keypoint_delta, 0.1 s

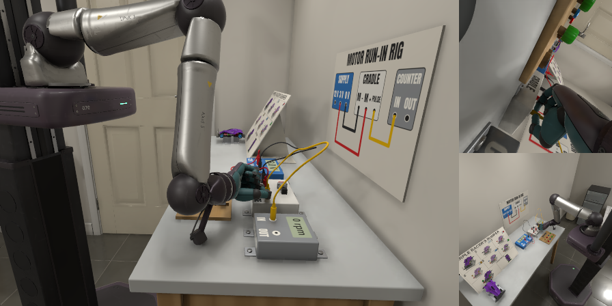R 102 258 557, 96 20 19, -21 5 98, 0, tips 16 36 107, 19 56 108, 7 45 63, -10 43 56, -22 42 50. Base. Camera 315, 0 28 96, 100 -1 0

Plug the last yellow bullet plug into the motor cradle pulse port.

R501498499499501500499501500t504519487i505482486m500500500r500500501l500500500 B500500500
